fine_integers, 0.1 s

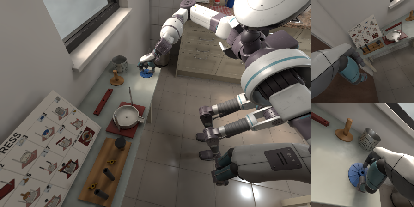R 655 -252 16, 0 0 -100, 93 -36 0, 19, tips 24 30 133, 25 86 135, 8 54 93. L 386 543 331, 0 0 -100, -100 0 0, 28, tips 21 -34 153, 30 -82 155, 6 -82 154. Base. Camera 587 640 715, -1 -64 -77, -100 -2 2
65471,-25176,1593,25860,17807,-55,1945,2410,2999,13296,2533,8575,13508,823,5393,9256,38563,54283,33123,22213,-22216,-9,2824,2146,-3354,15293,2965,-8190,15458,579,-8245,15435,0,0,0

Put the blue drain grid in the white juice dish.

65402,-25247,793,25863,17802,-45,2008,2402,2991,13296,2512,8533,13535,821,5391,9244,38547,54289,33128,22212,-22215,-5,2816,2171,-3420,15311,2962,-8213,15463,597,-8190,15406,5,-8,-2
